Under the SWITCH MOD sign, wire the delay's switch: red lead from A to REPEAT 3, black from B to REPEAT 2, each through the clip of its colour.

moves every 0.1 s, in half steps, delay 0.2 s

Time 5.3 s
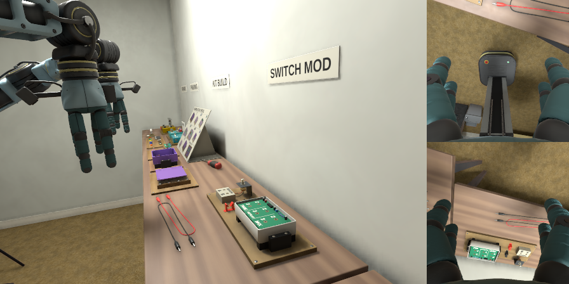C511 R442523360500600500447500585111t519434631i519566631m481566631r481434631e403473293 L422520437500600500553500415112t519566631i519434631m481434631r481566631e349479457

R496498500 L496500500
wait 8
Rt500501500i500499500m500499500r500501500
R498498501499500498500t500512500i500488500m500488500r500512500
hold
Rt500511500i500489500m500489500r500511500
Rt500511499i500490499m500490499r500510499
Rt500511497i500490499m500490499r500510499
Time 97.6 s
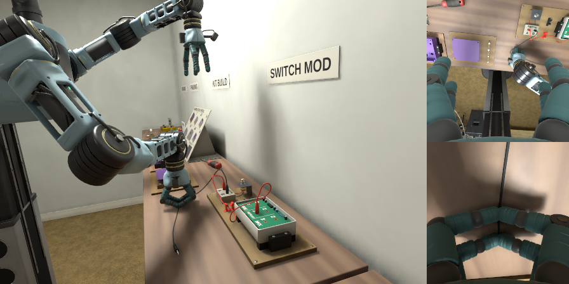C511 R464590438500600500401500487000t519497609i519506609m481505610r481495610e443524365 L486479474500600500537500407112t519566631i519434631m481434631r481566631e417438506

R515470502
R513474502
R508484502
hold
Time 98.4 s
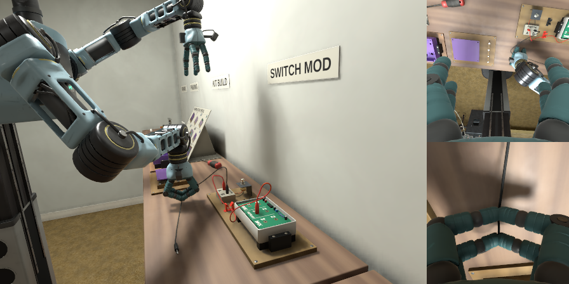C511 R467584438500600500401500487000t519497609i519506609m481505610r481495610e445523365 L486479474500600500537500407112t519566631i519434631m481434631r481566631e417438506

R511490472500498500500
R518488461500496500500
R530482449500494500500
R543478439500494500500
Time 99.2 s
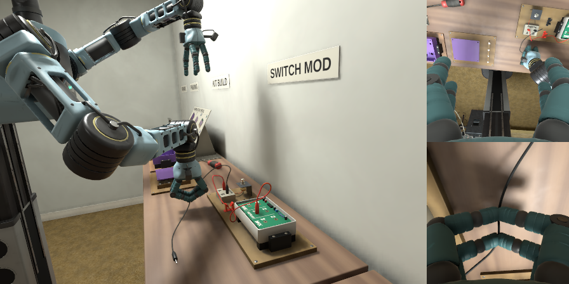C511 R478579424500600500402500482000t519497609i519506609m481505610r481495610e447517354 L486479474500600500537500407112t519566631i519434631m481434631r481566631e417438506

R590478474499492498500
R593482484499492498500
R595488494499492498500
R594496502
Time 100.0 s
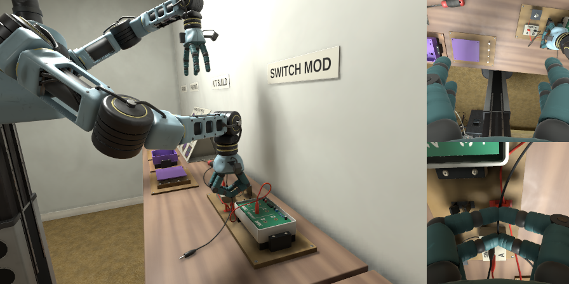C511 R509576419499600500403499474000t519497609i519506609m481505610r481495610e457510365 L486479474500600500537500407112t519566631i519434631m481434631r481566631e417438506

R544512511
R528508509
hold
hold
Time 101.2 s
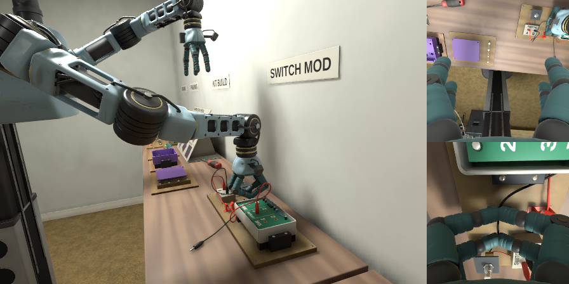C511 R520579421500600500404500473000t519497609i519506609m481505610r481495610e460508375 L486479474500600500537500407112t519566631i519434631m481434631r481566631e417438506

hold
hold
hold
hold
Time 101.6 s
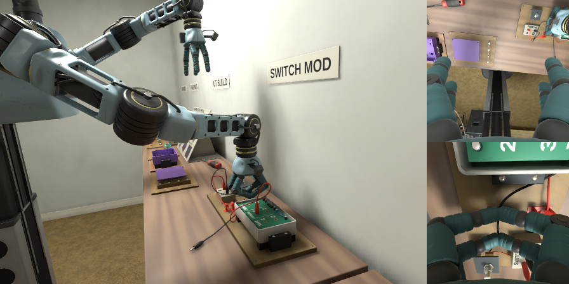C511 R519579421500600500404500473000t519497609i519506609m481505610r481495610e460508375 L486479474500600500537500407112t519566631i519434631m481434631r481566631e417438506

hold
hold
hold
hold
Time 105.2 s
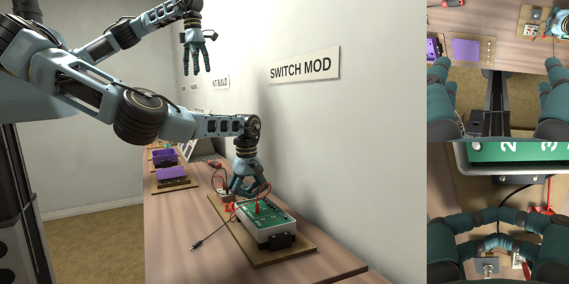C511 R520580421500600500404500473000t519497609i519506609m481505610r481495610e460508376 L486479474500600500537500407112t519566631i519434631m481434631r481566631e417438506

R497526502
R496524500
R496520500
R493518500
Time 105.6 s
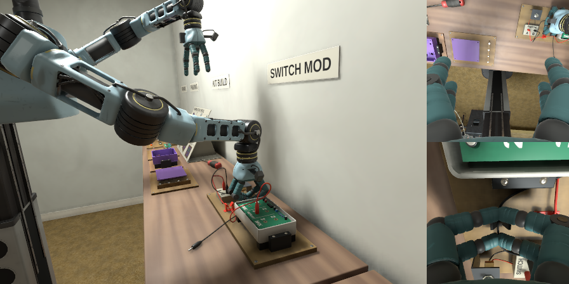C511 R520584422500600500404500473000t519497609i519506609m481505610r481495610e460509378 L486479474500600500537500407112t519566631i519434631m481434631r481566631e417438506

R490512499
R488506496
R488502496
R489500497
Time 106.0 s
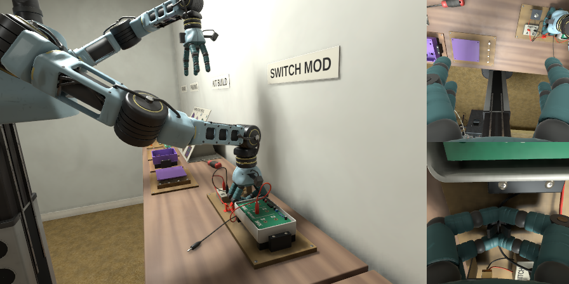C511 R519587421500600500404500473000t519497609i519506609m481505610r481495610e459510378 L486479474500600500537500407112t519566631i519434631m481434631r481566631e417438506

hold
hold
R496498500
hold
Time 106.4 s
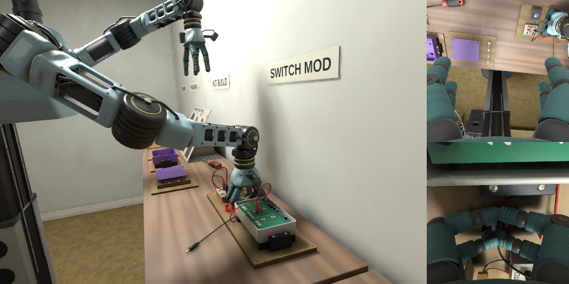C511 R518587421500600500404500473000t519497609i519506609m481505610r481495610e458510377 L486479474500600500537500407112t519566631i519434631m481434631r481566631e417438506

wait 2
R497498499499500498500t500512489i500481482m500482482r500518482
R497498499501500497500t500501498i500492494m500493494r500507494
Rt500482508i500515507m500516507r500484507
R497498499500500500500t500471508i500530509m500530509r500470509
Rt500473509m500530509r500470509
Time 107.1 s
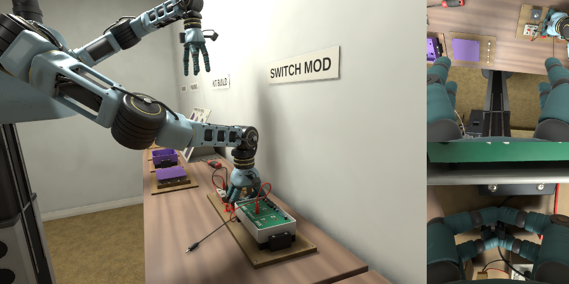C511 R518587421501600500404501473000t519495610i519506610m481506610r481495610e458510377 L486479474500600500537500407112t519566631i519434631m481434631r481566631e417438506

Rt500473505i500527505m500527505r500473505
R497512499t500479502i500521503m500522503r500479502
Rt500483501i500517502m500518502r500483501
R496512498i500513502m500514502r500488501
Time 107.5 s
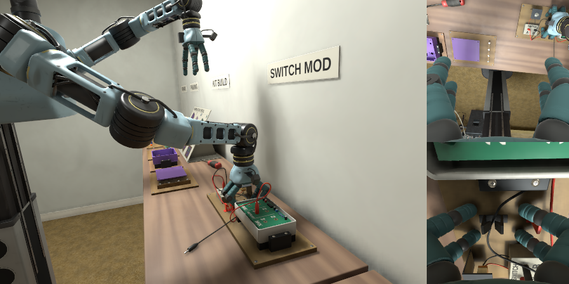C511 R518585421501600500404501473051t519466618i519533617m481532617r481467618e459510376 L485479474500600500537500407112t519566631i519434631m481434631r481566631e417438506

R496512498
R496508498m500512501
R496504498
R496496498t500492499r500492499
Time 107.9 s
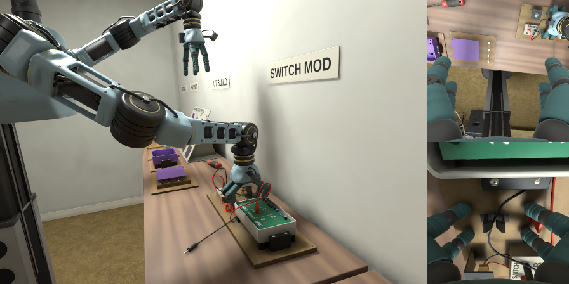C511 R518584421501600500404501473061t519461620i519538619m481538619r481461620e459510376 L485479474500600500537500407112t519566631i519434631m481434631r481566631e417438506

R495488499t500493499i500508500m500509500r500493499
R495478499t500497500i500503500m500504500r500497500
R495468499t500504499i500493499m500493499r500506499
R496456500t500509498i500487497m500487497r500512498
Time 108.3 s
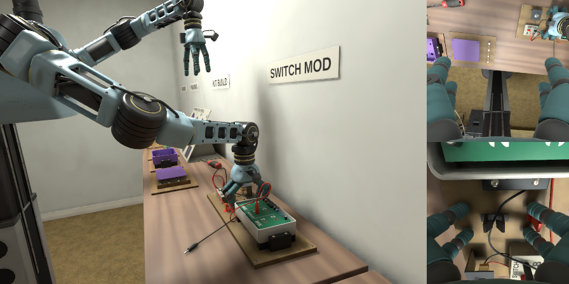C511 R518584421500600500404500473065t519460620i519541621m481541621r481460620e459510375 L486480474500600500537500407112t519566631i519434631m481434631r481566631e417438506

R496450500t500502500i500498500m500497500r500502500
R497446502t500500499i500501499m500501499r500499499
R498448501
R498456501
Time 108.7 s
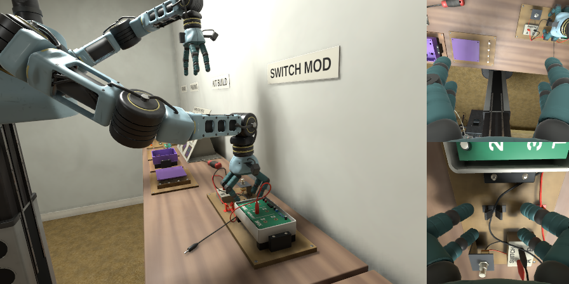C511 R518576421501600500404501473055t519464620i519535620m481535620r481465620e459508371 L486479474500600500537500407112t519566631i519434631m481434631r481566631e417438506

R497468499
R497480499
hold
hold
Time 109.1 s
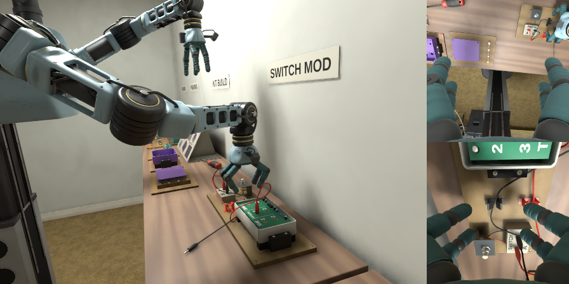C511 R518570421501600500404501473057t519463619i519537619m481537619r481463619e460507370 L486479474500600500537500407112t519566631i519434631m481434631r481566631e417438506

hold
R495498499500504500500t500508494i500491493m500491493r500509493
R493498497500510500500t500512491i500488491m500488491r500512491
R491498493500520500500t500511491i500489491m500489491r500511491
R490498492500530500500t500509496i500491495m500491495r500509495
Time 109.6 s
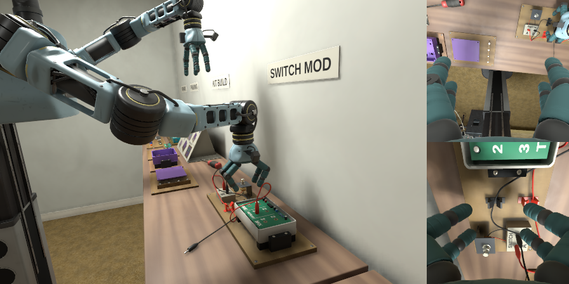C511 R518569421500600500403500474053t519465617i519535618m481535618r481465618e460507370 L486479474500600500537500407112t519566631i519434631m481434631r481566631e417438506

R487498489500542500500t500509499i500491498m500491498r500509498
R485496486500552500500t500502499i500498499m500497499r500503499
R481496484500562500500t500507496i500490494m500490494r500510494
R479496480500566500500t500502499i500497498m500497498r500503498
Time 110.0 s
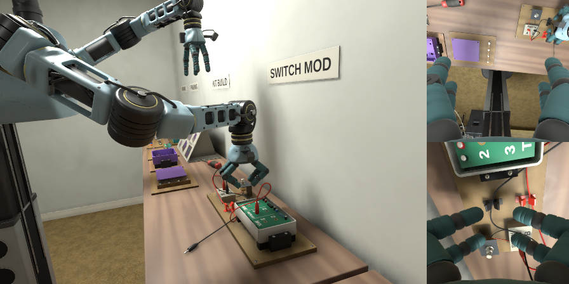C511 R517569420500600500401500489026t519479609i519522610m481522610r481478609e459507368 L486479474500600500537500407112t519566631i519434631m481434631r481566631e417438506

R479496480498570501500t500506497i500491495m500491495r500509495
R480496479498570501500t500500501i500499501m500499501r500501501
R481496481500572500500t500504498i500494498m500494498r500506498
R479496480500572500500t500498503i500503504m500503504r500497504
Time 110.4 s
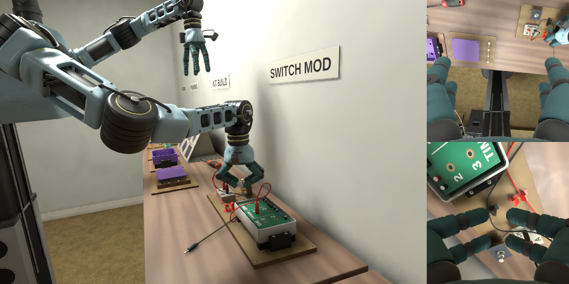C511 R514569416500600500404500526015t519484607i519516606m481516606r481485606e457509364 L486479474500600500537500407112t519566631i519434631m481434631r481566631e417438506

R479496480500570500500t500498502i500503503m500503503
R479496480500570500500m500504503
R479498480500570500500
R479498480500572500500
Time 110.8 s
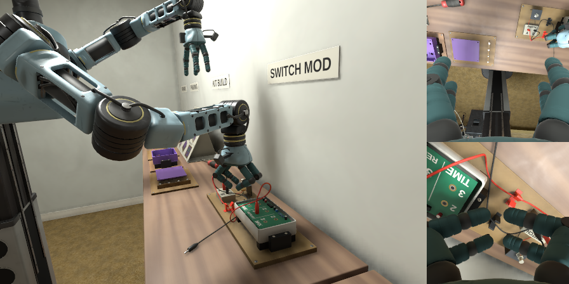C511 R510568413500600500426500567015t519484609i519515608m481515608r481485608e454512360 L486479474500600500537500407112t519566631i519434631m481434631r481566631e417438506

R480498479500572500500r500499500
R480498479498572501500
R479498480498570501500
R480498482500570500500
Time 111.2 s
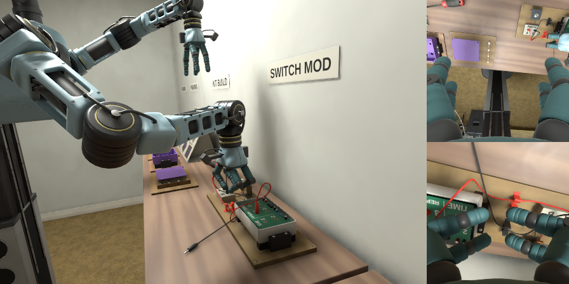C511 R508568410500600500455500589016t519483609i519516609m481516609r481484609e451514357 L486479474500600500537500407112t519566631i519434631m481434631r481566631e417438506

R480498482500570500500
R480500479500572500500
R479500480500572500500
R479500480500572500500
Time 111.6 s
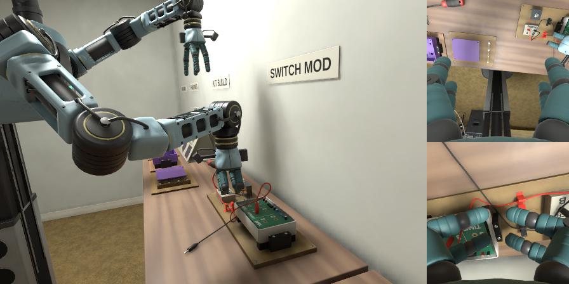C511 R505568406500600500495500600017t519483609i519516609m481516609r481483609e448516355 L486479474500600500537500407112t519566631i519434631m481434631r481566631e417438506

R480502482500570500500
R481504481498570501500
R479504480498570501500
R479504480500572500500
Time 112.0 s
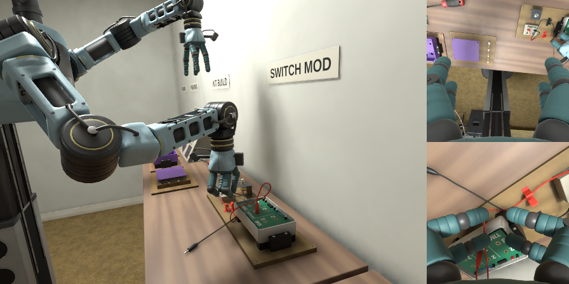C511 R502568402500600500537500593017t519483609i519516609m481516609r481483609e443519353 L486479474500600500537500407112t519566631i519434631m481434631r481566631e417438506

R479504480499572498500
R480506479499572498500
R480506479498570501500
R479506480500570500500
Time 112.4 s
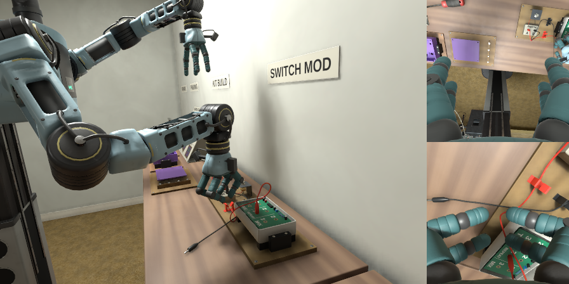C511 R499569399500600500571500570017t519483609i519516609m481516609r481483609e439522351 L486479474500600500537500407112t519566631i519434631m481434631r481566631e417438506

R480506482500570500500
R480506482499572498500
R479506480497572499500
R479508480498572501500
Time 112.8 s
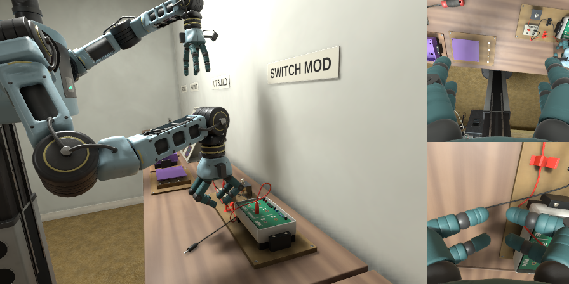C511 R496571395500600500594500535017t519483609i519516609m481516609r481483609e434524351 L486479474500600500537500407112t519566631i519434631m481434631r481566631e417438506

R480506479500570500500
R480506479500570500500
R480506479499570498500
R479506480497570499500
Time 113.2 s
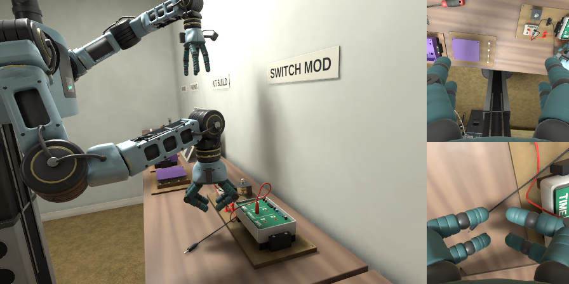C511 R492572391499600500599501488017t519483609i519516609m481516609r481483609e427528352 L486479474500600500537500407112t519566631i519434631m481434631r481566631e417438506

R480508482497568499500
R481510484500566500500
R484516484500558500500
R485518486500548500500
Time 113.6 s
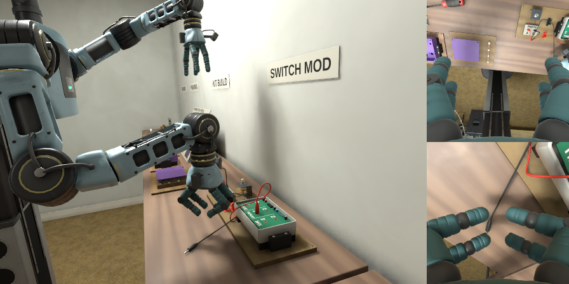C511 R490573388500600500589500454017t519483609i519516609m481516609r481483609e423531353 L486479474500600500537500407112t519566631i519434631m481434631r481566631e417438506

R489520490497536499500
R491520493499524498500
R493518497499514498500
R495514499
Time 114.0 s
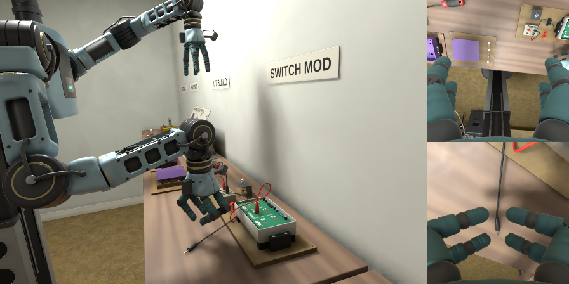C511 R487576386499600500571500430017t519483609i519516609m481516609r481483609e418533356 L486479474500600500537500407112t519566631i519434631m481434631r481566631e417438506

R496508500500502500500
hold
R498500501
hold
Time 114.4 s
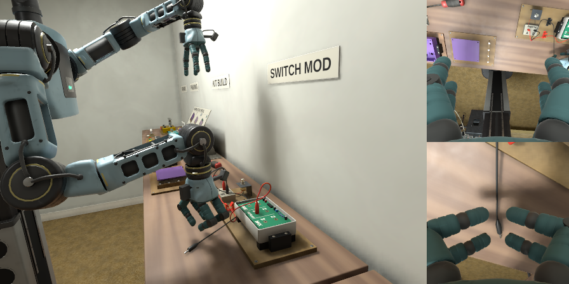C511 R487579385500600500566500425017t519483609i519516609m481516609r481483609e416534357 L486479474500600500537500407112t519566631i519434631m481434631r481566631e417438506

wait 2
R499504503
R499514503
R500528504
R500540504
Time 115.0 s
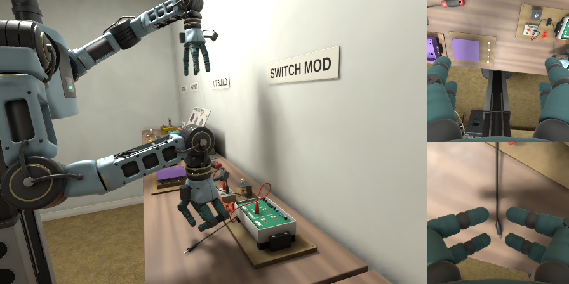C511 R487580385500600500566500425017t519483609i519516609m481516609r481483609e416534357 L486479474500600500537500407112t519566631i519434631m481434631r481566631e417438506

R502544503499498498500
R501542502
R499532503
R498522501
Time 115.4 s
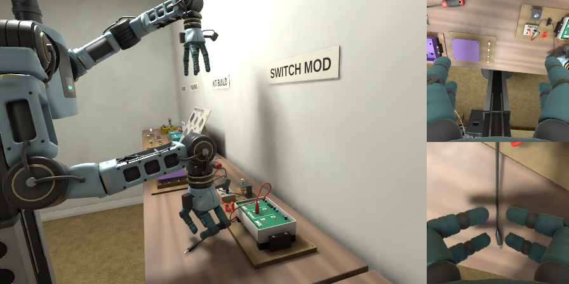C511 R488586386500600500567500425017t519483609i519516609m481516609r481483609e416534358 L486479474500600500537500407112t519566631i519434631m481434631r481566631e417438506

hold
hold
hold
Rt500505500i500495500m500495500r500505500
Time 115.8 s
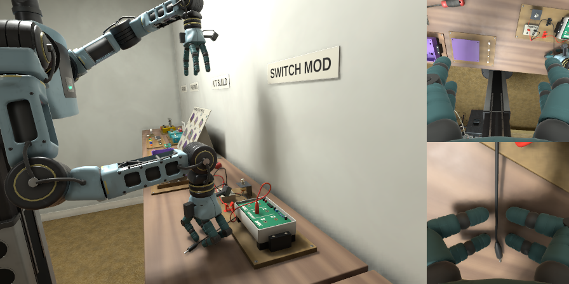C511 R488590386500600499567500426017t519483609i519516609m481516609r481483609e416534358 L486479474500600500537500407112t519566631i519434631m481434631r481566631e417438506

hold
Rt500505500m500495500
Rt500505500i500495500m500495500r500505500
Rt500505500i500495500m500495500r500505500
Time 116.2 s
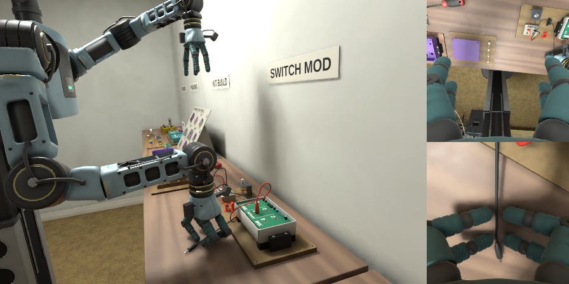C511 R488590386500600499567500426009t519488609i519513609m481513609r481487609e416534358 L486479474500600500537500407112t519566631i519434631m481434631r481566631e417438506

Rt500505500m500495500
Rt500505500i500495500m500495500r500505500
Rt500505500m500495500r500505500
Rt500501500i500499500m500495500r500505500
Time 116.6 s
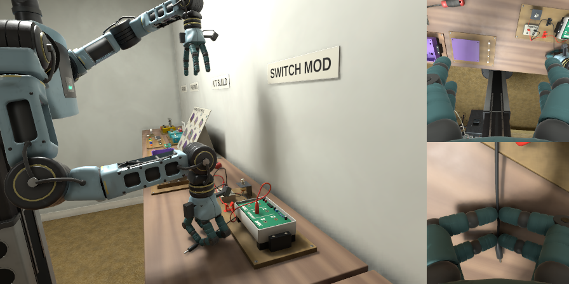C511 R488590386500600500567500426000t519493609i519508609m481507609r481492609e416534358 L486479474500600500537500407112t519566631i519434631m481434631r481566631e417438506

Rt500500499i500500499m500494499r500506499
R498502501m500494499r500506499
Rt500500499
Rt500503498i500495497m500495496r500505496
Rt500508494i500488491m500487488r500513488
Rt500512490i500482484m500482481r500518481
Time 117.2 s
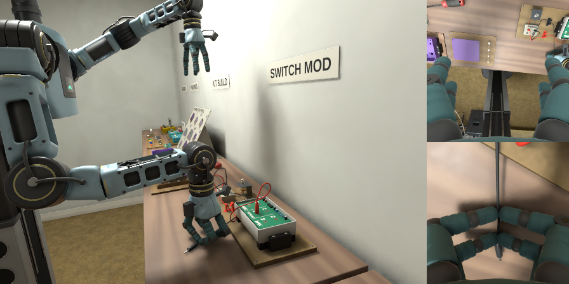C511 R488590386500600499567499426000t519493609i519509609m481506611r481493611e416534358 L485479474500600500537500407112t519566631i519434631m481434631r481566631e417438506

Rt500513488i500482482m500481479r500520479
Rt500511490i500483484m500481481r500519481
R496494500i500484485
R496488500
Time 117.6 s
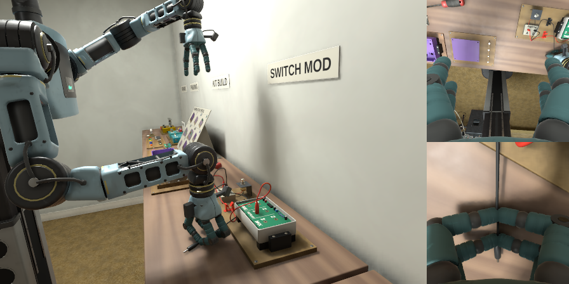C511 R488590386500600499567500426000t519496607i519506607m481504609r481495609e416534358 L486480474500600500537500407112t519566631i519434631m481434631r481566631e417438506

R498478501
R498472501
R498468501
R498470501
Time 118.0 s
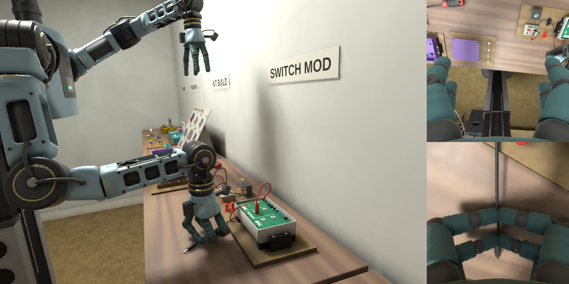C511 R488588386500600500567500426000t519496607i519505607m481504609r481495609e416534358 L486479474500600500537500407112t519566631i519434631m481434631r481566631e417438506

R498478501
hold
R498494501
hold
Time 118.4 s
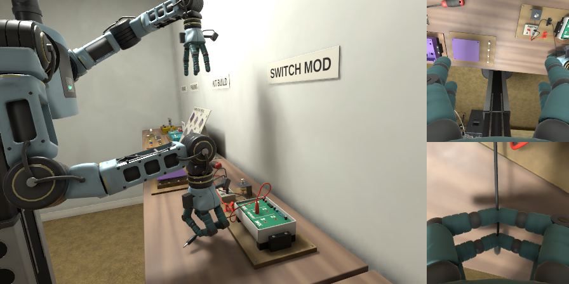C511 R488584386500600500567500426000t519496607i519505607m481504609r481495609e416534358 L486479474500600500537500407112t519566631i519434631m481434631r481566631e417438506

hold
hold
R491496501503502498500
R485494502504504495500
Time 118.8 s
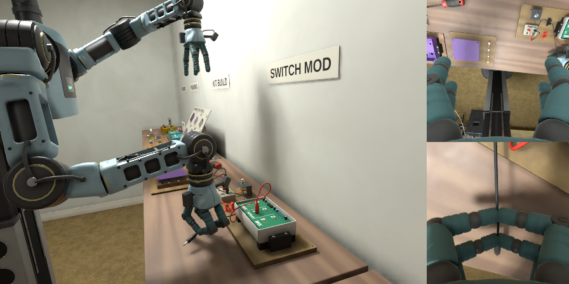C511 R488584386500600500567500426000t519496607i519505607m481504609r481495609e417534358 L486479474500600500537500407112t519566631i519434631m481434631r481566631e417438506

R473490505508506490500
R465486507511510484500
R458478511518514475500
R459468513523520468500e402498484
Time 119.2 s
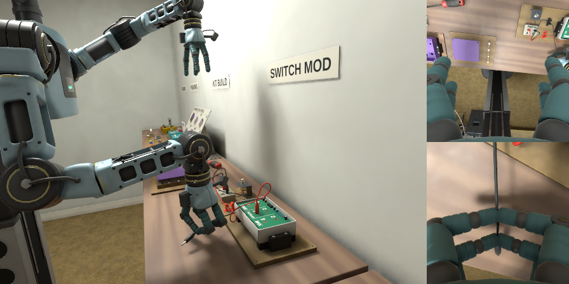C511 R486583386503600502566500425000t519496607i519505607m481504609r481495609e413534357 L486479474500600500537500407112t519566631i519434631m481434631r481566631e417438506

R467458515527522460500
R480450517531524454500
R499442517532526448500
R516436519532528444500
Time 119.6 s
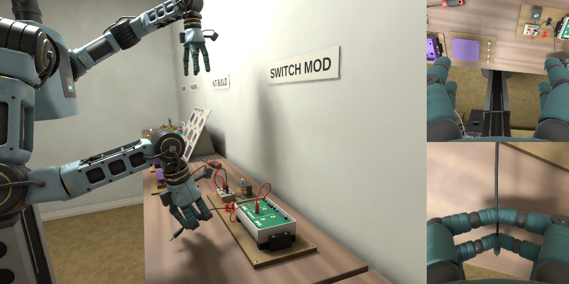C511 R480577389524596514556499417000t519496607i519505607m481504609r481495609e393534355 L486479474500600500537500407112t519566631i519434631m481434631r481566631e417438506

R530432519531528439500
R542432519530526438500
R554432519527524437500
R564432517525524436500
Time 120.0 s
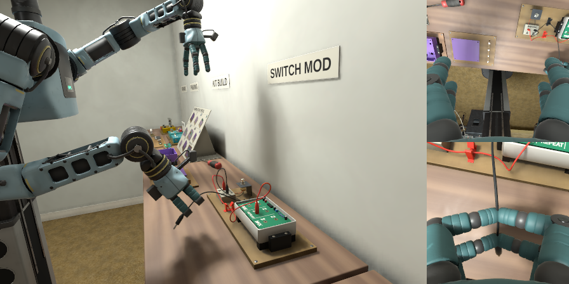C511 R484567392555580524542499409000t519496607i519505607m481504609r481495609e378531360 L486479474500600500537500407112t519566631i519434631m481434631r481566631e417438506

R574436518523522437500
R583440518520520439500
R593446519516516446500
R601454516513514452500
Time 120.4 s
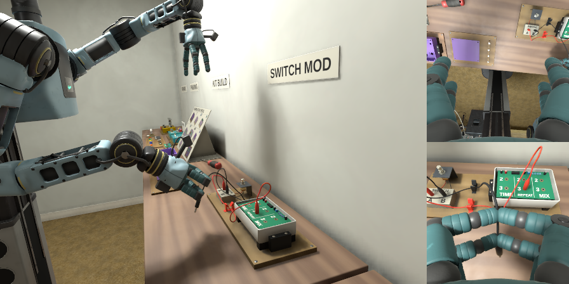C511 R496555395582551525529499404000t519496607i519505607m481504609r481495609e375532369 L486479474500600500537500407112t519566631i519434631m481434631r481566631e417438506

R609464514510510462500
R610476509508508470500
R606488502505504481500
R596498493504502488500
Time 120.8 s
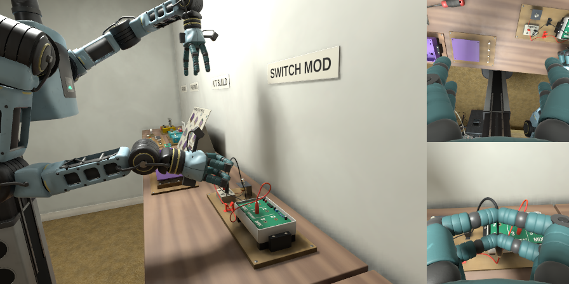C511 R513547397594526521522500402000t519496607i519505607m481504609r481495609e387537375 L486479474500600500537500407112t519566631i519434631m481434631r481566631e417438506

R580508485501502495500
R561516477
R536520474
R514522473
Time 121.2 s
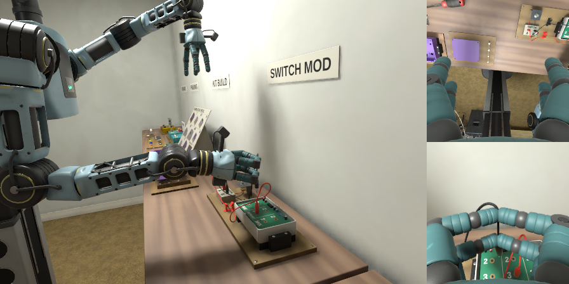C511 R529548396596519520520500402000t519496607i519505607m481504609r481495609e401538374 L486479474500600500537500407112t519566631i519434631m481434631r481566631e417438506

R497518476
R487514482
R484508489
R486506492
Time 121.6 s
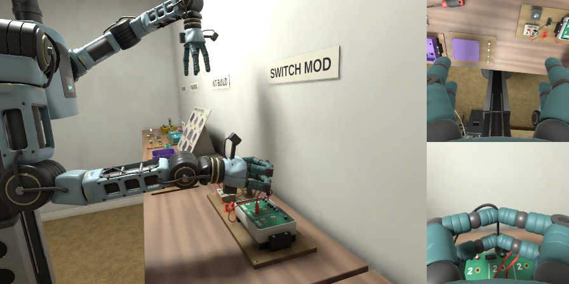C511 R532551391596519519520500402000t519496607i519505607m481504609r481495609e403538369 L486479474500600500537500407112t519566631i519434631m481434631r481566631e417438506

R491502496
hold
hold
hold
